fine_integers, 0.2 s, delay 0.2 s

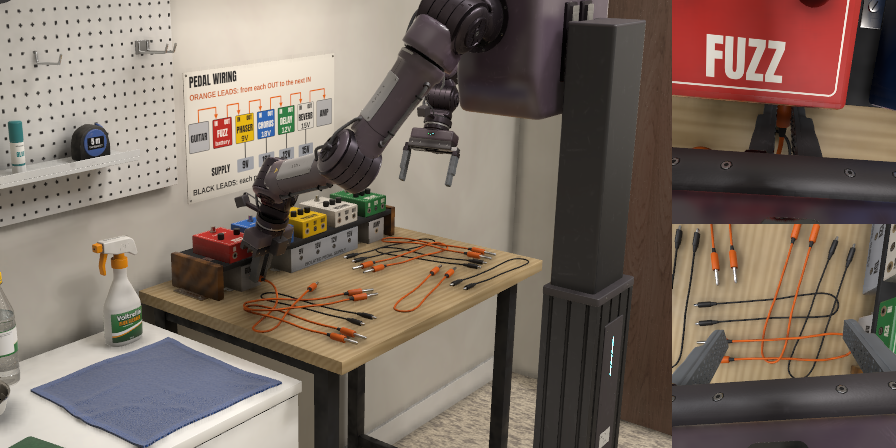R 448 -263 184, -10 46 -88, 98 21 0, 110. L 558 214 38, 32 0 -95, 0 -100 0, 13. Base. Camera -833 1640 741, 61 -74 -28, -77 -64 1
44804,-26302,18369,-17181,-21192,-4321,11000,55812,21433,3761,30995,79,5018,1271,0,0,0

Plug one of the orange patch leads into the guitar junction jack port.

44785,-26298,18372,-17182,-21192,-4306,11000,55803,21515,3785,31009,96,5005,2771,5,-2,-3
